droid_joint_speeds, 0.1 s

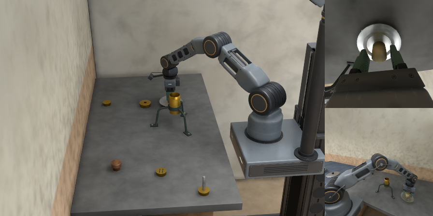R joints 51 54 71 0 55 -44, 415 -446 48, 0 -1 -100, -12 -99 1, 54. Torso joints 528. Base. Camera 558 1493 1069, -4 -87 -49, -100 7 -3

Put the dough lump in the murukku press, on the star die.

[0.00, 0.00, 0.00, 0.00, 0.00, 0.00, 0.69, 0.000, 0.000, 0.000, 0.00]
